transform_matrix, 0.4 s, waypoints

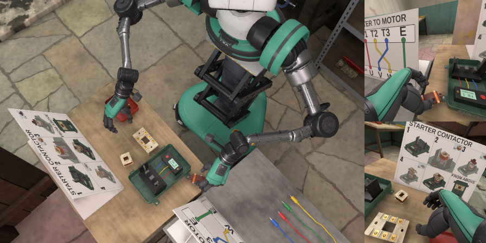R 604 -114 885, 7 34 -94, 97 -24 -1, 53, tips 15 13 124, 21 81 126, 4 81 125, -13 81 122, -27 83 109. L 549 257 885, 20 -40 -89, -88 -47 1, 35, tips 15 -22 124, 23 -72 125, 6 -72 125, -10 -40 66, -21 -39 59. Base. Camera 851 459 2217, -29 -28 -92, -68 74 -1
right matrix: 0.233 0.970 0.073 0.604 0.910 -0.244 0.336 -0.114 0.343 -0.011 -0.939 0.885; gripper: 0.053; thumb: 0.015 0.013 0.124; index: 0.021 0.081 0.126; middle: 0.004 0.081 0.125; ring: -0.013 0.081 0.122; little: -0.027 0.083 0.109
left matrix: 0.420 -0.885 0.203 0.549 -0.790 -0.466 -0.399 0.257 0.448 0.007 -0.894 0.885; gripper: 0.035; thumb: 0.015 -0.022 0.124; index: 0.023 -0.072 0.125; middle: 0.006 -0.072 0.125; ring: -0.010 -0.040 0.066; little: -0.021 -0.039 0.059
base: 0.000 0.000 0.000

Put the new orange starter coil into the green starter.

right matrix: 0.399 0.910 0.115 0.688 0.875 -0.416 0.247 -0.023 0.272 0.002 -0.962 0.872; middle: 0.004 0.080 0.125
left matrix: 0.419 -0.885 0.203 0.548 -0.789 -0.466 -0.400 0.257 0.449 0.008 -0.894 0.885
